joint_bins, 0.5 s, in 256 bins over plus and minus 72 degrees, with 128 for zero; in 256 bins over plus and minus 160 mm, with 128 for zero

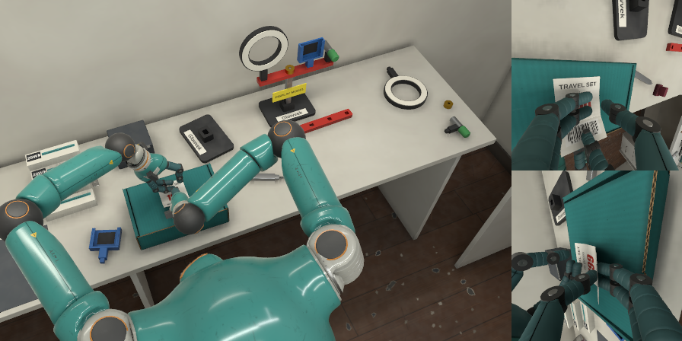R joints 99 33 -88 122 41 -95 -64, 453 2 108, 69 -1 -72, -72 3 -69, 0, tips 0 -6 145, 12 7 146, -12 7 146. L joints 103 46 -89 87 -65 53 -39, 516 -10 118, -1 -47 -88, -4 -88 47, 12, tips 0 15 146, 12 -14 147, -12 -14 147. Torso joints 463. Base. Camera -327 101 1307, 54 -23 -81, -39 -92 0

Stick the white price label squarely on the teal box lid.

128 130 131 124 138 134 123 0 128 128 128 128 128 128 128 128 128 124 127 126 129 125 124 129 25 128 128 128 128 128 128 128 128 128 128 128 128 128
